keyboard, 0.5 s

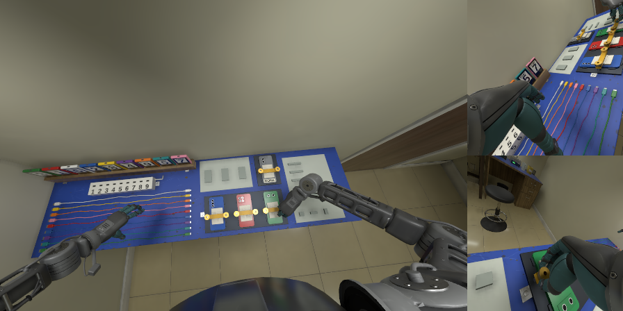R 255 822 35, 0 100 -1, -67 -1 -74, 19, tips 11 30 124, 24 62 125, 6 64 124, -10 41 58. L -423 709 -27, 1 100 0, -44 0 -90, 96, tips 15 12 123, 21 -106 124, 4 -106 125, -13 -107 122. Base. Head -9 69. Camera 864, 0 93 36, 100 0 0

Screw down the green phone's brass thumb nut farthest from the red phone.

R> d1 f1 w2 e50 l1 x18 thumb 4 1 0 ring 0 1 -2
